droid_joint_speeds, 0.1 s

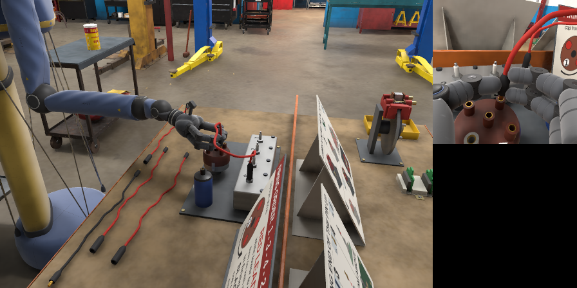R joints -4 7 37 94 20 -18 91, 592 -881 150, 52 -83 -19, -84 -54 8, 6, tips 0 -16 158, 15 13 160, -15 12 160. Torso joints 944. Base. Camera 172 -1796 686, 35 80 -48, 91 -41 -1

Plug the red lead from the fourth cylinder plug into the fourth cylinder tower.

[0.02, 0.01, 0.00, -0.07, -0.01, 0.05, 0.01, 1.00, 0.000, 0.000, 0.000, 0.000, 0.000, 0.000, 0.000, 0.000, 0.000, 0.000, 0.000, 0.000, 0.00]
